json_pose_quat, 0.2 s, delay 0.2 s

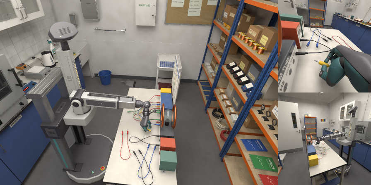R 680 -135 31, 40 -24 -88, -55 -83 -2, 0, tips 18 37 104, 19 59 104, 7 33 70, -8 28 65, -17 31 56. Base. Camera 645 -1098 1152, -5 81 -59, 100 6 1
{"arm": {"position": [0.680, -0.135, 0.031], "rotation": [0.060, 0.928, -0.283, 0.233], "gripper": 0.000, "thumb": [0.018, 0.037, 0.104], "index": [0.019, 0.059, 0.104], "middle": [0.007, 0.033, 0.070], "ring": [-0.008, 0.028, 0.065], "little": [-0.017, 0.031, 0.056]}, "base": [0.000, 0.000, 0.000]}

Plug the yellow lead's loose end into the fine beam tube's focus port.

{"arm": {"position": [0.689, -0.130, 0.037], "rotation": [0.013, 0.967, -0.068, 0.246], "thumb": [0.019, 0.047, 0.099], "index": [0.021, 0.049, 0.098], "ring": [-0.008, 0.028, 0.063], "little": [-0.016, 0.030, 0.058]}}
